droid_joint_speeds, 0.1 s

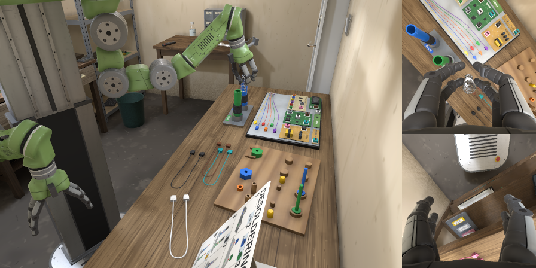R joints -15 -54 56 112 118 150 48, 272 -145 842, 0 0 -100, 9 100 0, 126, tips 18 -74 147, 18 74 147, -18 74 147, -18 -74 147. L joints 59 -6 85 52 116 147 -137, 317 628 1045, 10 32 -94, 96 -28 1, 13, tips 19 15 147, 18 -14 146, -18 -16 147, -18 17 147. Torso joints 684. Base. Camera 959 -232 1427, -63 58 -51, 69 72 -3

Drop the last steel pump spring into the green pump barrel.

[0.00, 0.00, 0.00, 0.00, 0.00, 0.00, 0.00, 0.00, 0.000, 0.000, 0.000, 0.000, 0.000, 0.000, 0.000, 0.000, 0.000, 0.000, 0.000, 0.000, 0.45, 0.31, -0.11, -0.19, 0.04, -0.04, 0.00, 0.89, 0.000, 0.000, 0.000, 0.000, 0.000, 0.000, 0.000, 0.000, 0.000, 0.000, -0.010, 0.000, 0.000, 0.000, 0.000, 0.00]
